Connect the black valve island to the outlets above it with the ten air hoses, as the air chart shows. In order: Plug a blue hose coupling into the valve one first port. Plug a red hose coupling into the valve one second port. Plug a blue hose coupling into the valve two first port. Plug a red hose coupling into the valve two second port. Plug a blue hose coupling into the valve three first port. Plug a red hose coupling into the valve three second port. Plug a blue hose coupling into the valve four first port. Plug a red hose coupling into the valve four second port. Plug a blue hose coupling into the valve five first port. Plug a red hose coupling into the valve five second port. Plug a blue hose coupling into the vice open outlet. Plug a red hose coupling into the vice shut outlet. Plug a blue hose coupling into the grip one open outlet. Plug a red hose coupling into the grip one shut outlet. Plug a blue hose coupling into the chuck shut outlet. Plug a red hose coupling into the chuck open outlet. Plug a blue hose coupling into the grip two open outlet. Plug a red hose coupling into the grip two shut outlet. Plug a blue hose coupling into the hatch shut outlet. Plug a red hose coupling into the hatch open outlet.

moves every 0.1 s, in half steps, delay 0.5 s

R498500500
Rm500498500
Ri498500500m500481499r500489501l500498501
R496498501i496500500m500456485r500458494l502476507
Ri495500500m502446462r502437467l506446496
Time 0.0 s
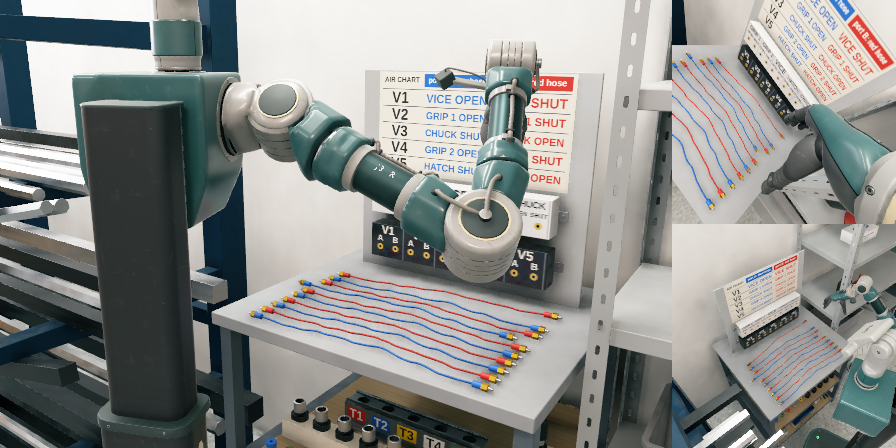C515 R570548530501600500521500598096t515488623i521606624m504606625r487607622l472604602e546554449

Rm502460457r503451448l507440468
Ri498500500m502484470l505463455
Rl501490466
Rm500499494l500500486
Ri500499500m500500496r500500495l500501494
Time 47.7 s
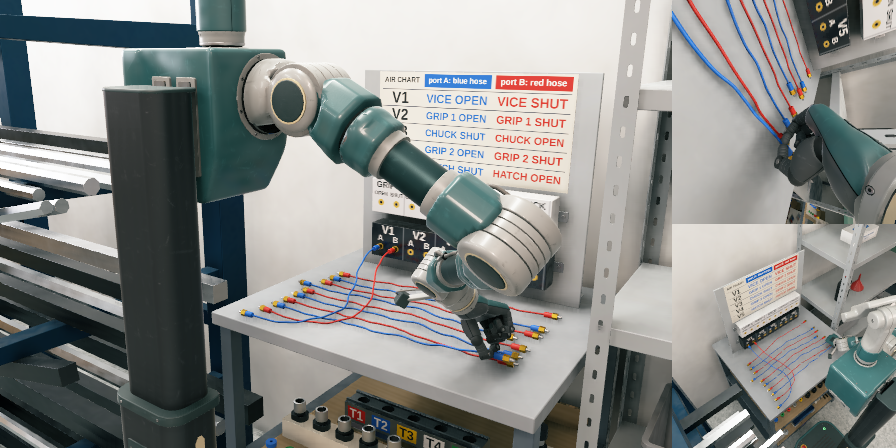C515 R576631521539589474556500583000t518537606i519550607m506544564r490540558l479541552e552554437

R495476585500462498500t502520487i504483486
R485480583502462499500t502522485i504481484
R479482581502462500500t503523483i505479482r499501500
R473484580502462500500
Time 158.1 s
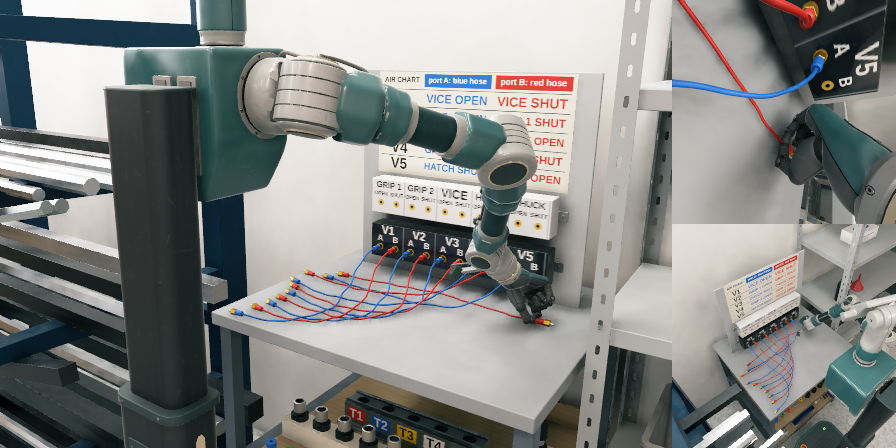C515 R609638570536588470565500576000t518539606i519553607m506543572r490540564l479539558e567535508

R492486498498488501500t503522484i504480485m500500497r500501498l500501498e508500475
R496476499500480500500t503523483i504480484r500501498l500501498e514496462
R499470498500472498500t503520486i504483487m500501498r500501498
R498470501500466498500t502516489i503485490m500501498l500501498
R496474501500464500500t501512493i502489493m500501498r499501498e513488458
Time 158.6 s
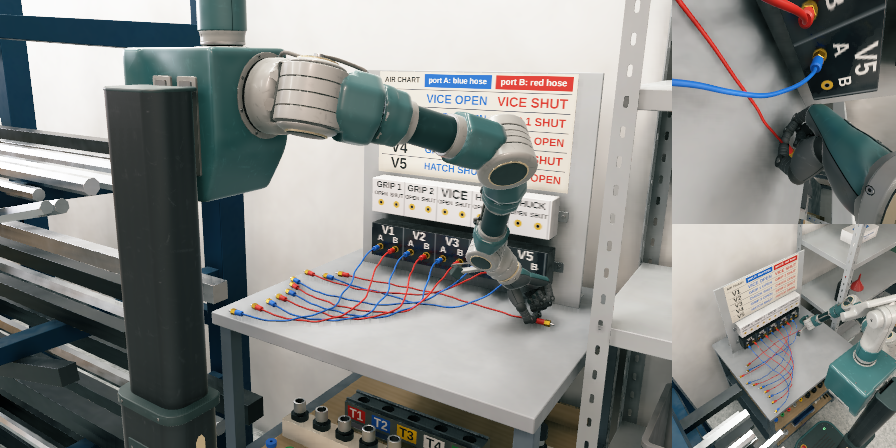C515 R610638570536588470565499576000t518539606i520553608m506543567r490540560l479540554e567535508

R496474501500464500500l500501499
R496476499500464500500t501513492i502488492r499501499
R496476501502464499500r500502500
R496478501502464500500t501512493i502489493
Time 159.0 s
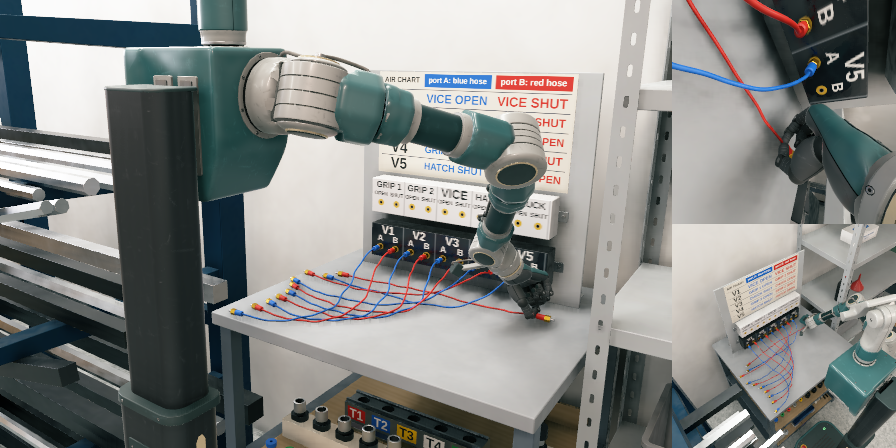C515 R609634570540588475553500585000t518540607i519552608m507544564r490541557l479541552e570533501

R496478499500464500500t501513492i502488492
R496476499500464500500t501512493i502489493
R492478498500464500500
R494478499500464500500t502513492i503488492
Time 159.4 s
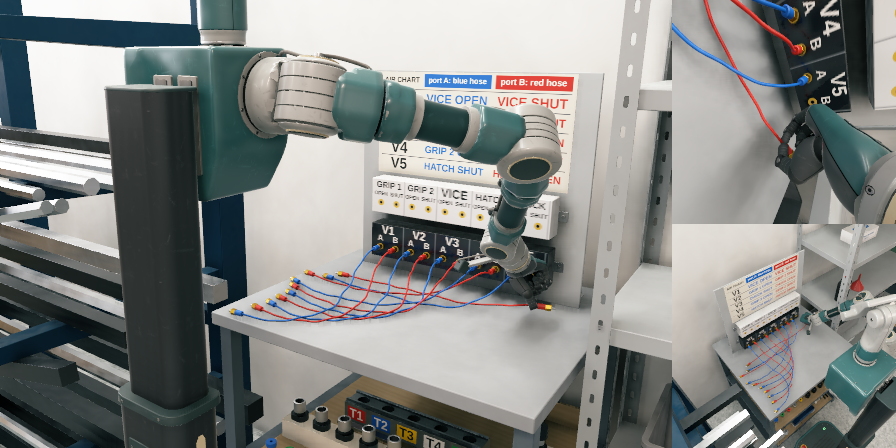C515 R609628571546588486528500596000t518539607i520552608m507545562r490542556l478542550e573530493

R492478500500464500500t501512493i502489493
R490478499500464498500
R488480497500464498500
R486480497500466500500
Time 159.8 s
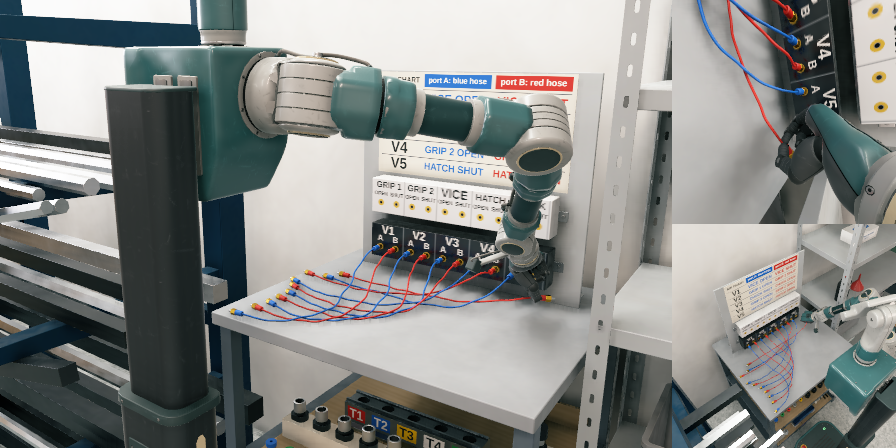C515 R609624572549587500501499600000t518539607i519552608m507545562r490543556l478542550e574525488

R484482500500466500500
R481486501500464500500
R480492505500464500500e499508504
R481500510500464500500
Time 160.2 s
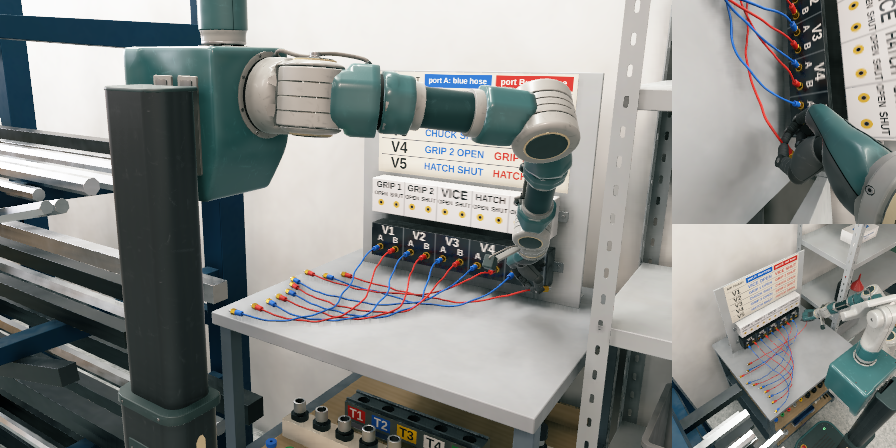C515 R608619573548587513474500596000t518539607i519552608m507545562r490543556l478542550e575520486

R486510513500464500500t501513492i502488492
R495512519500464500500e492540531
R500516523500468500500t501512493i502489493e488540540
R508514525500476500500t501513492i502488492e487542552
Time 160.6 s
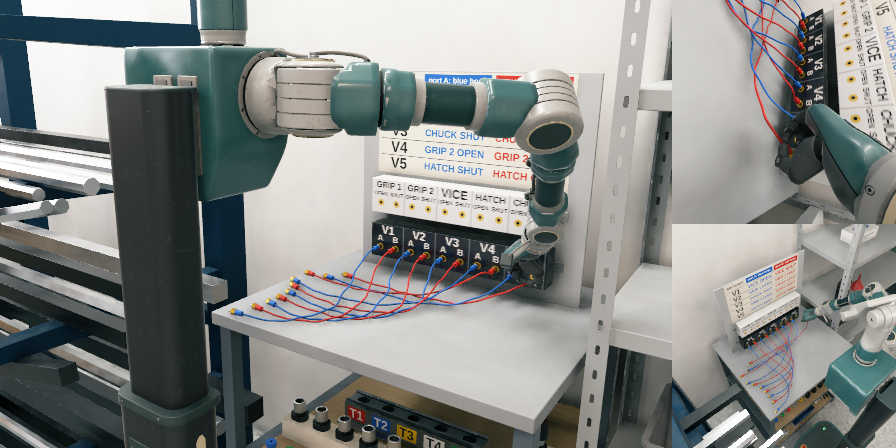C515 R605616573543587526449500586000t518539607i519552608m507545562r490543556l478542550e575517485

R509508523500484500500
R503502511t501512493i502489493
hold
hold
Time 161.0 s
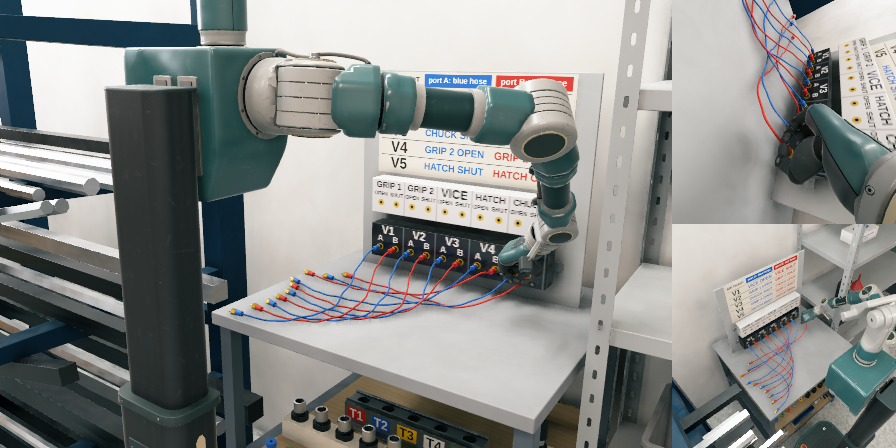C515 R602617577535586537428500569000t518539607i519552608m507545562r490543556l478542550e574522489

hold
hold
hold
R500498506503500497500
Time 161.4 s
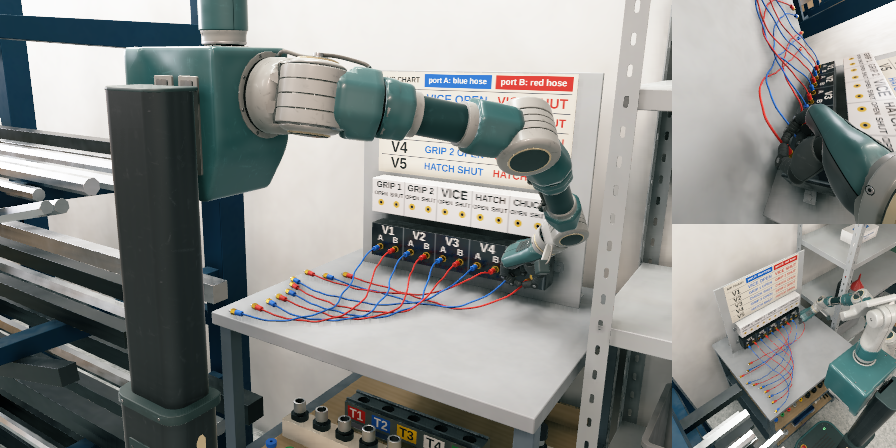C515 R604620581529587540419500559000t518539607i519552608m507545562r490543556l478542550e572528497

R505498512503502497500
R506498516505502497500
R506498516505502497500
R506500510
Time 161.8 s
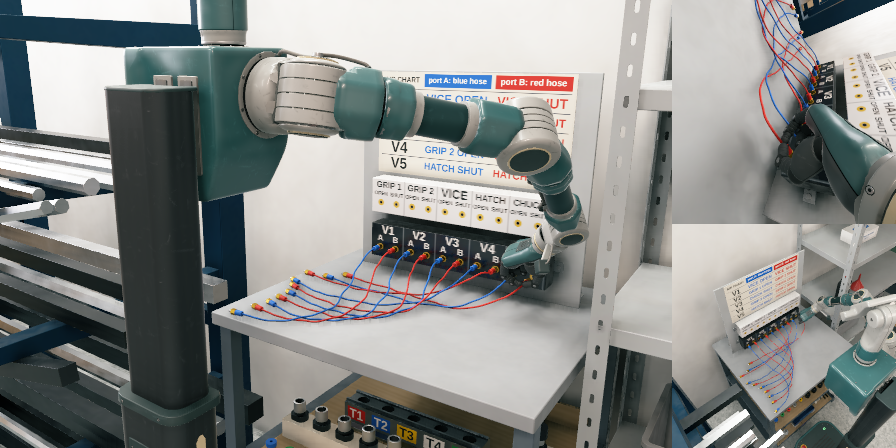C515 R604620581530586541420500559000t518539607i520552608m507545562r490543556l478542550e572528497

R502496507
R500496506
R502496507
R500498506
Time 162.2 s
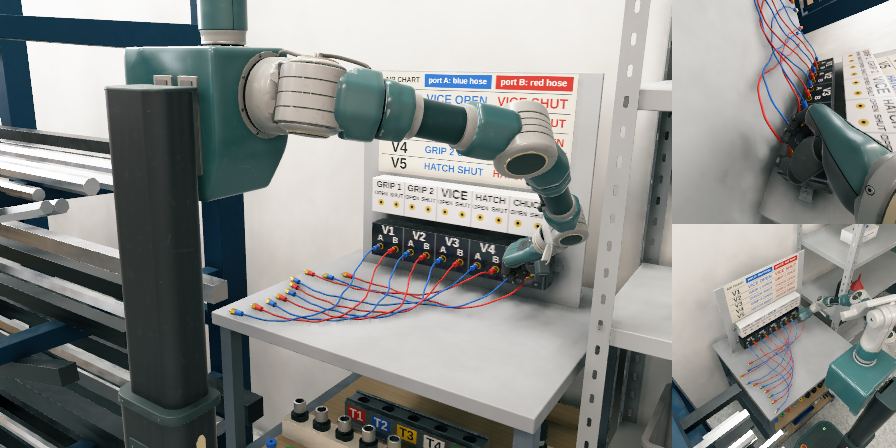C515 R606620584532585543420500560000t518539607i520552608m507545562r490543556l478542550e572529498

R500498506
R502496509t501513492i502488492
R501496511t501516490i502486490
R503496511t502518488i503484488
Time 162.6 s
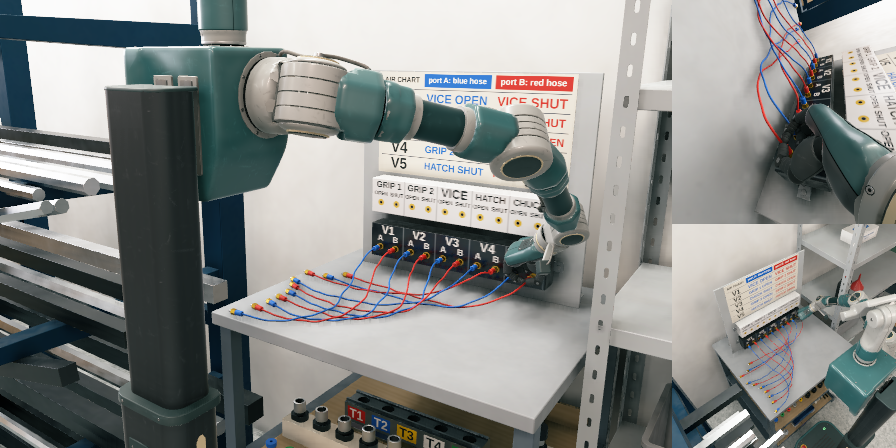C515 R607620586532584543420500561000t518539607i520552608m507545562r490543556l478542550e571531501

R505496514t502520487i504482487
R506496516500500498500t502522485i504481485
R506494518t503523483i505479483
R508492518
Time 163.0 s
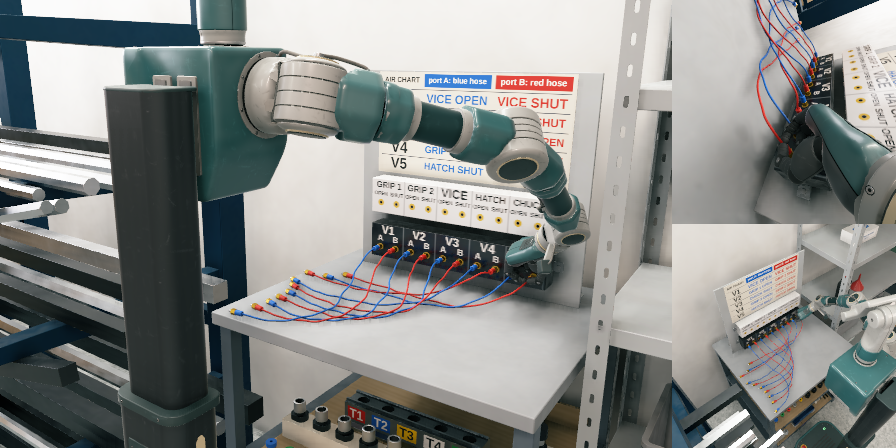C515 R608620586532584543420500560000t518539607i519552608m507545562r490543556l478542550e570532503

R506494516
R506492516t503523484
hold
hold
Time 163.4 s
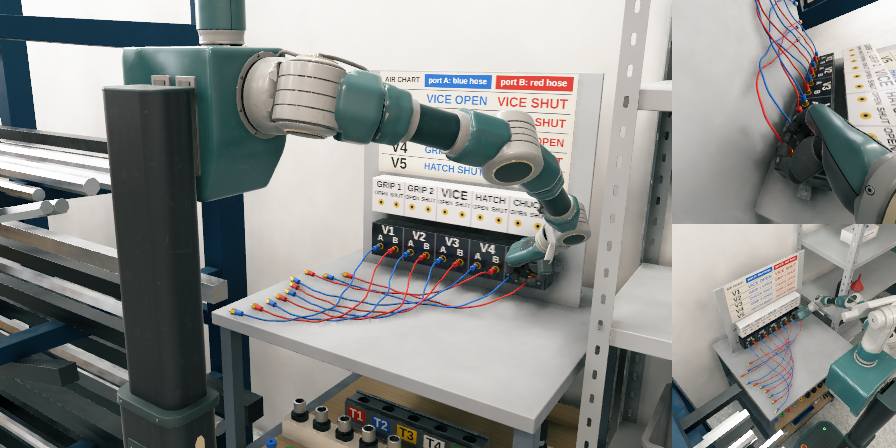C515 R609620587532585543420500560000t518540606i519552607m507545562r490543556l478542550e569534505

R505492514i505480484
R502492509t502516490i503487490m500500503r500499502l500499501
R500492506t500501497i500502497m500499506r500499503l501499503
R497492505t499490500i498512500m500500507r500498508l501498506
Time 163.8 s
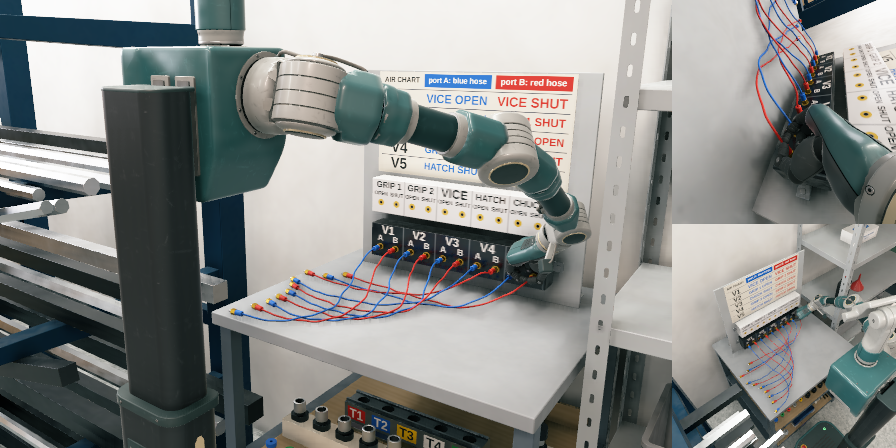C515 R609620588532585542420500560000t519540606i519552607m507545562r490543556l478542550e568535507

R495492503t499488502i498514501m500499508r500498507
R492492498t497487503i498514503
R496494493t496490502i499505501r500499503l500500502
R496494491i500500501m500500502
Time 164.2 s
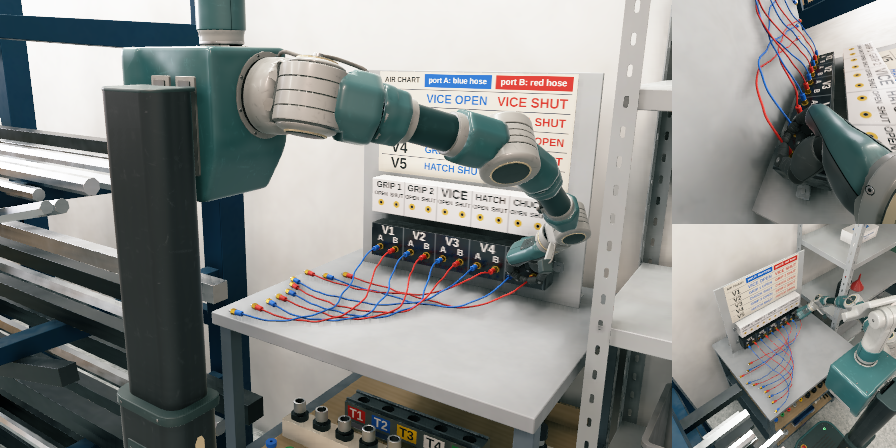C515 R609620588533584543420500560000t519539605i519553607m507544565r490543558l478541552e568534506

R489484487t499501500i500498500l500500502
R484468481t501504500
R478454472
R470446463t501502499l500499501
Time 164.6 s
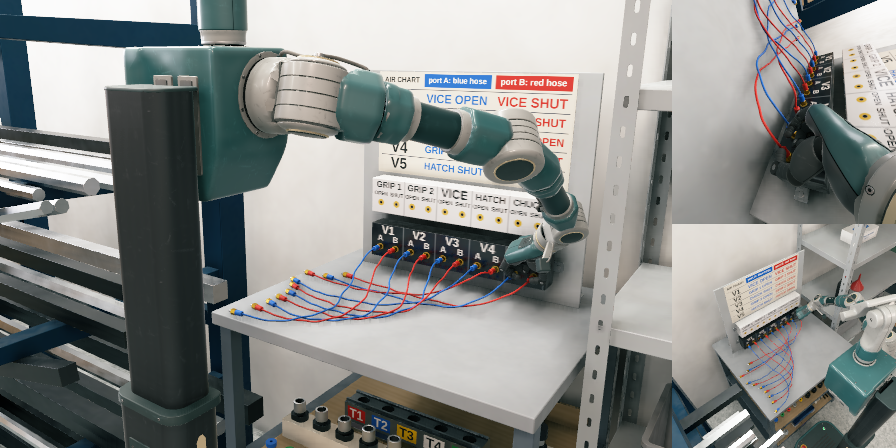C515 R608620589533584543420500560014t517526607i517568608m507543573r490540565l479540557e569532504

R464438454
R458436448500500502500e513450419
R455440443e507462415
R453444441e500472411
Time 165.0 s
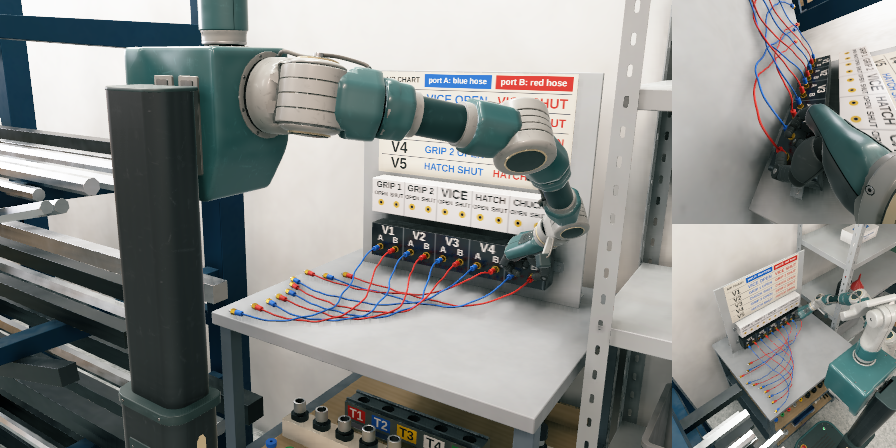C515 R607615586533584543420500560013t517527607i517566608m507543574r490540566l478540559e572528500

R455450443e495482416
R456458445e490488419
R462468453e489500431
R470474465e489502448
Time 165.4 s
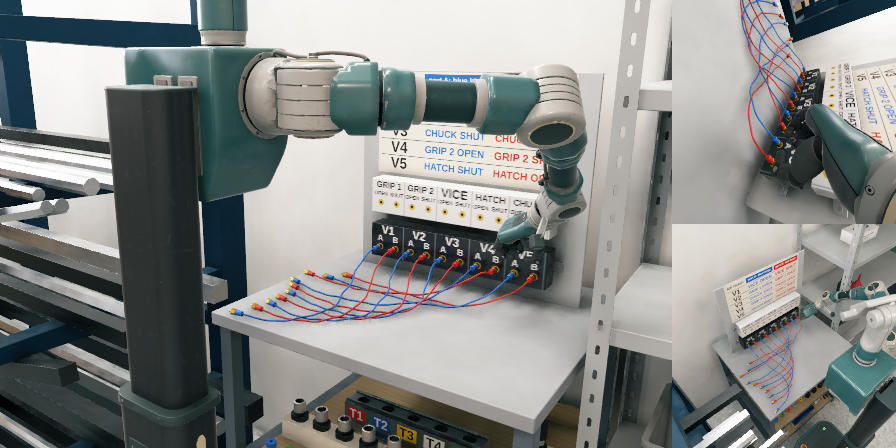C515 R599602575533584543420500560011t517528606i517566608m507543574r490540566l478539560e575515483

R482486481e494504474
hold
hold
hold
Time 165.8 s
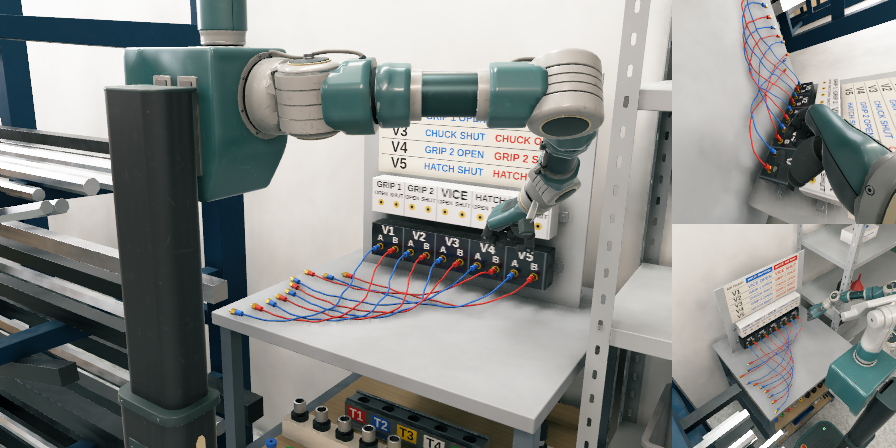C515 R590592563533584543420500560011t517528606i517566608m507543574r490540566l478539560e574510464

hold
hold
R497498497
R497498497
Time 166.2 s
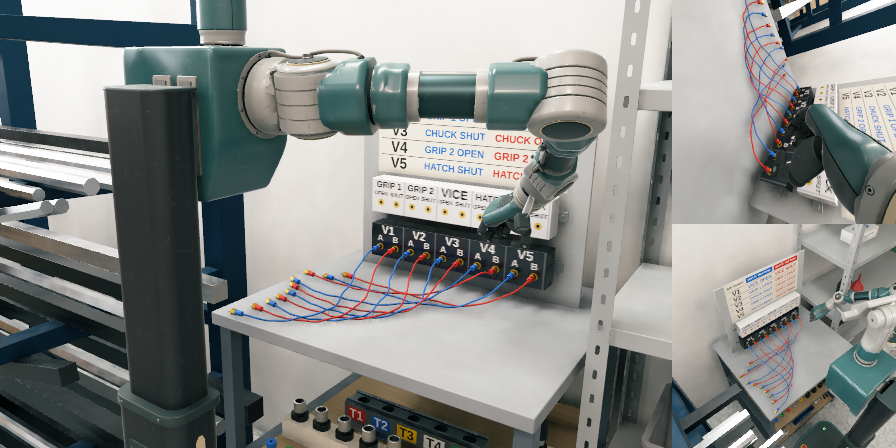C515 R588590560533584543420500560011t517528606i517566608m507543574r490540566l478539560e573510457

hold
hold
B500501500
B500509500
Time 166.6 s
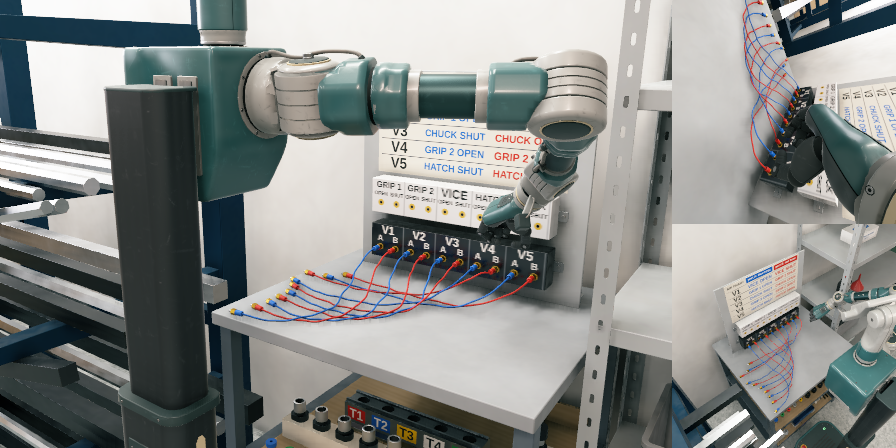C515 R588590560533584543420500560011t517528606i517566608m507543574r490540566l478539560e573510457

B500524500
B500540500
B500549500
B499548500
B499539499
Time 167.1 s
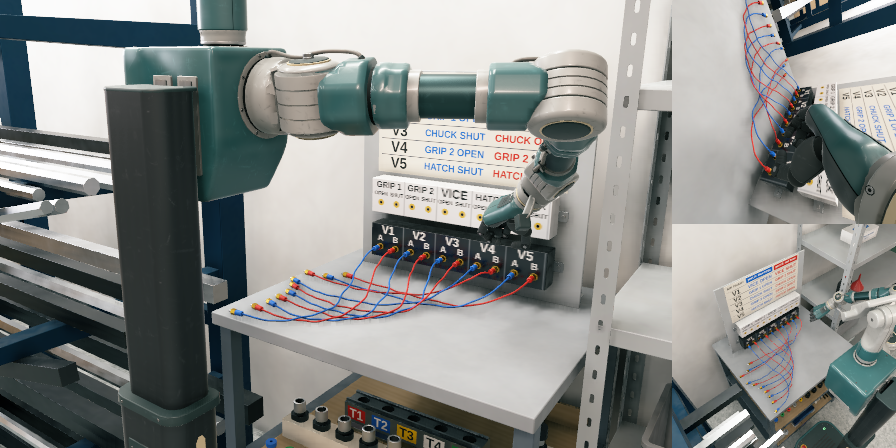C515 R588590559532584543420500560011t517528606i517566608m507543574r490540566l478539560e573510457

B500524499
hold
hold
hold
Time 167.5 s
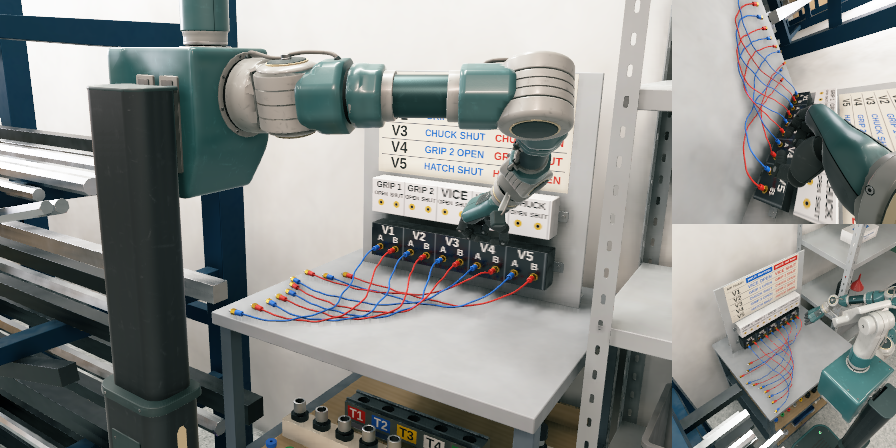C515 R575590568532584543420500560011t517528606i517566608m507543574r490540566l478539560e561510466

hold
hold
hold
hold
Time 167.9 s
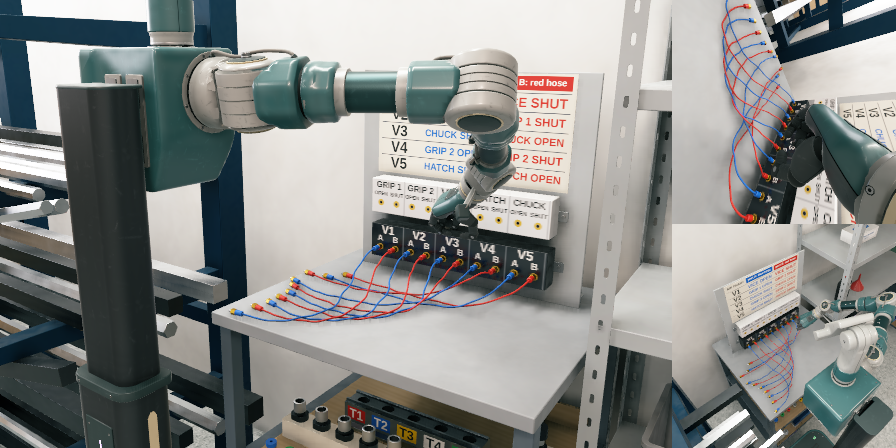C515 R565590575533584543420500560011t517528606i517566608m507543574r490540566l478539560e551510472

hold
hold
hold
R466488520502508507500e501506502
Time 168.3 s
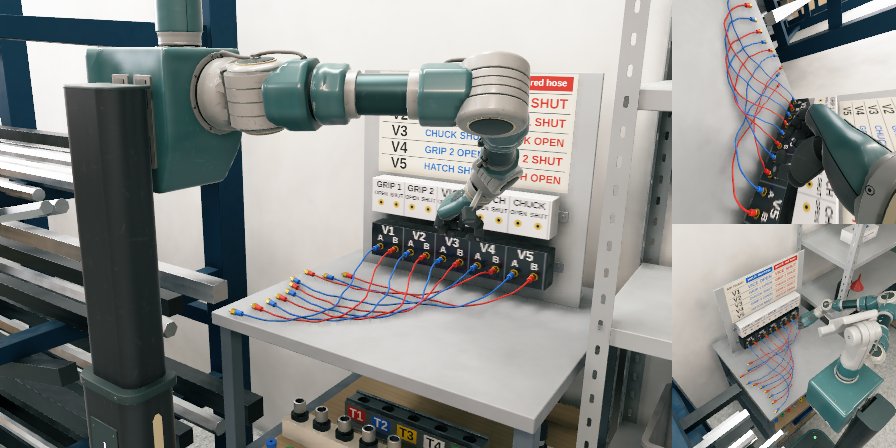C515 R567590574533584543420500560011t517528606i517566608m507543574r490540566l478539560e552510472

R436478541507514512500
R419476551508518517500
R410478553507522520500
R405482550507524522500
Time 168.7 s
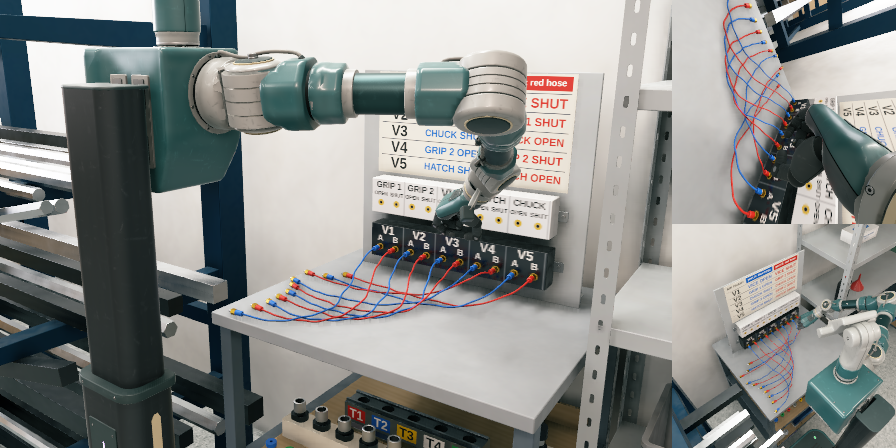C515 R567590574533584543420500560011t517528606i517566608m507543574r490540566l478539560e552510472

R402486545506524524500
R399492538506526526500
R401498532504526526500
R403502525502526525500e502490558
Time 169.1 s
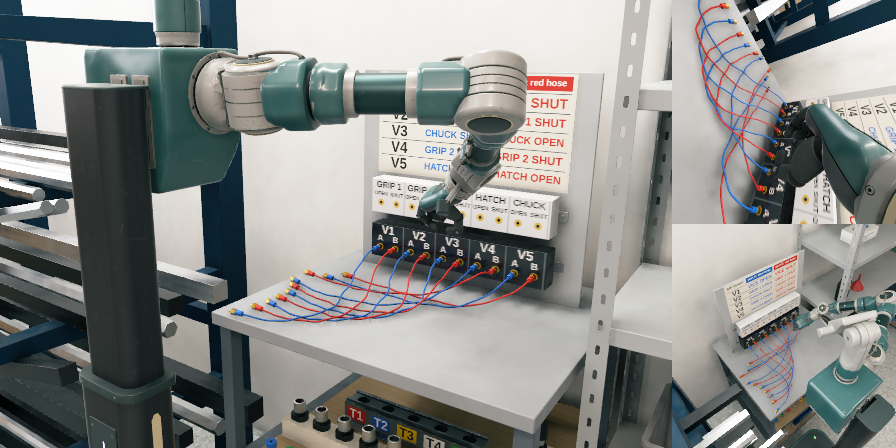C515 R556587581529585544426491567011t517528606i517566608m507543574r490540566l478539560e552509474

R404506519501526527500e504522540
R408512514499524527500e503546536
R409516510497524526500e505558528
R410520506497526526500e504572526
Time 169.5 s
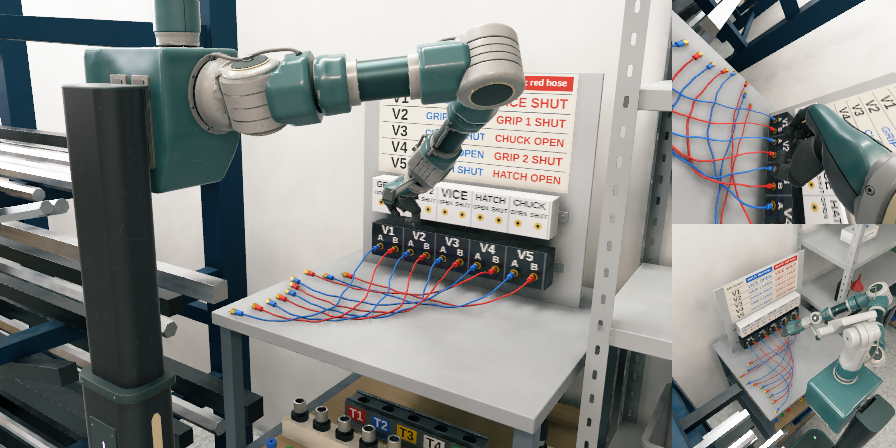C515 R535584592521588543443475578011t517528606i517566608m507543574r490540566l478539560e553500488

R411522502496526526500e499576529
R412526496494526523500e494568540
R413528492492526523500e488564548
R416530489492526523500e482560553
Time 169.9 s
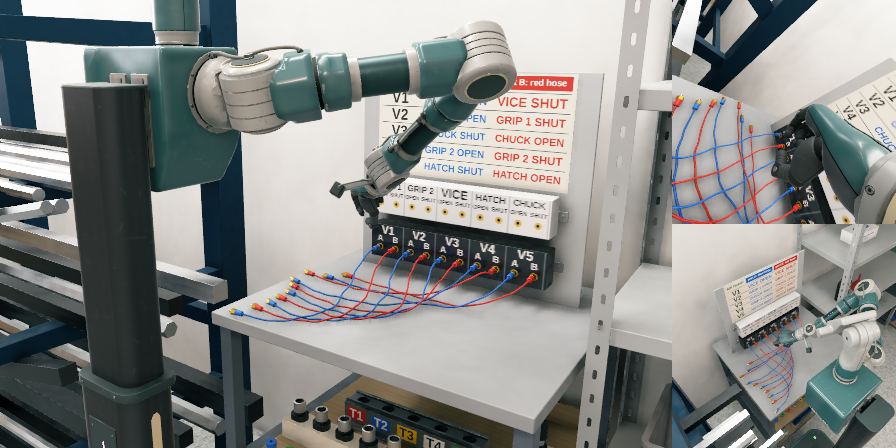C515 R515586596510591540465466587011t517528606i517566608m507543574r490540566l478539560e554501500

R418536483490526522500
R419536477488526522500
R422540474486526521500e469572542
R423542470487528519500e464572543
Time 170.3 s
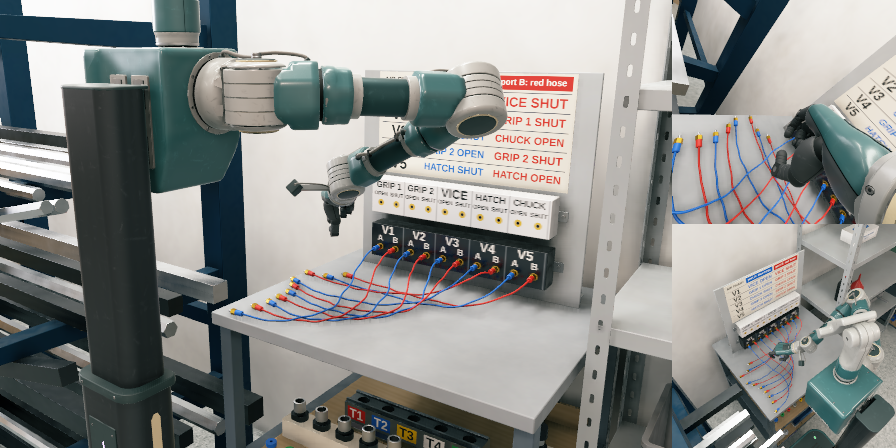C515 R496591596500594535490465593011t517528606i517566608m507543574r490540566l478539560e553516508

R424544466485528519500e458576537
R426548460483526516500e454578527
R430548457484526514500e449578520
R439544457484524513500e453570513
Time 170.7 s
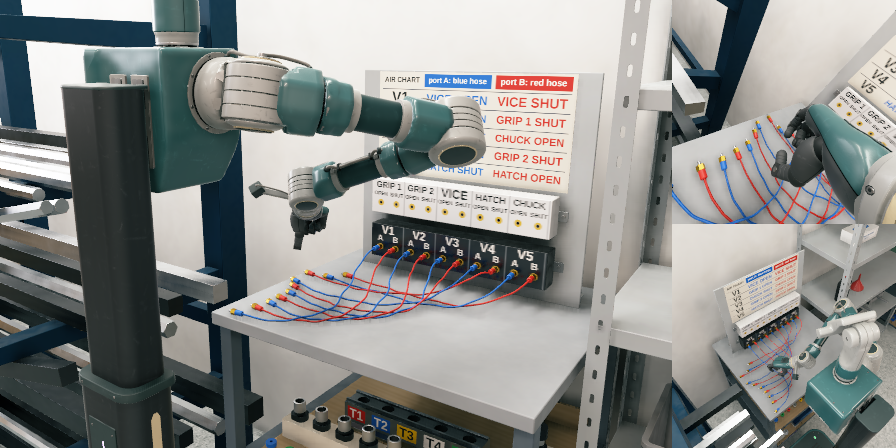C515 R478599593489595529514473595011t517528606i517566608m507543574r490540566l478539560e549531519

R450538462485520511500e459556506
R471522478490512506500
R489508493
hold
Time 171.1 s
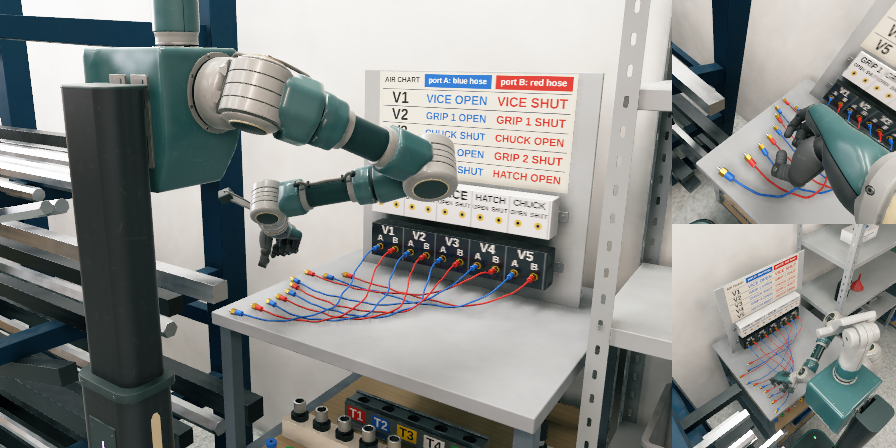C515 R462609585480596521537487592011t517528606i517566608m507543574r490540566l478539560e539548528

hold
hold
hold
hold
